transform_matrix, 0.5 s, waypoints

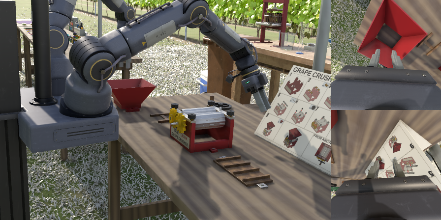R 686 -276 129, 22 -44 -87, 89 46 0, 37. L 434 353 192, 0 0 -100, 37 -93 0, 32. Base. Camera -390 -1338 519, 51 82 -27, 86 -52 4
right matrix: -0.398 0.890 0.224 0.686 0.771 0.457 -0.443 -0.276 -0.496 -0.004 -0.868 0.129; gripper: 0.037
left matrix: 0.930 0.368 -0.003 0.434 0.368 -0.930 0.001 0.353 -0.002 -0.002 -1.000 0.192; gripper: 0.032
base: 0.000 0.000 0.000

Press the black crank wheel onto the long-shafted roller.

right matrix: -0.398 0.890 0.225 0.686 0.771 0.457 -0.444 -0.275 -0.498 -0.003 -0.867 0.129
left matrix: 0.930 0.368 -0.003 0.434 0.368 -0.930 0.000 0.354 -0.003 -0.001 -1.000 0.192
base: 0.049 0.043 0.290
